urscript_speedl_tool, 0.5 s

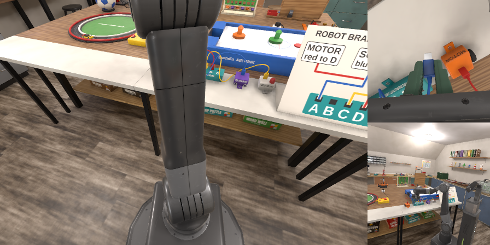R -49 359 663, -1 95 32, -73 -23 64, 16. Base. Camera 457, 0 75 66, 100 0 0

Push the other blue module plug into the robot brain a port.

speedl(in_tool([-0.176, -0.039, 0.040, 0.06, -0.66, -0.70]), a=5)
rq_move(255)
set_base([0.000, 0.000, 0.000])
